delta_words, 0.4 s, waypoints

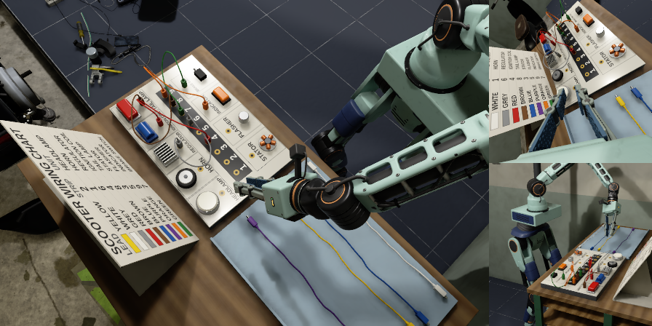R 12 787 297, -55 74 39, 81 35 47, 24. Base. Camera 945, 1 91 41, 100 -1 0

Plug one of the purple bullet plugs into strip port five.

R right 44 down 98 near 77 tipaway 22 ccw 10 tipright 9 B500500500
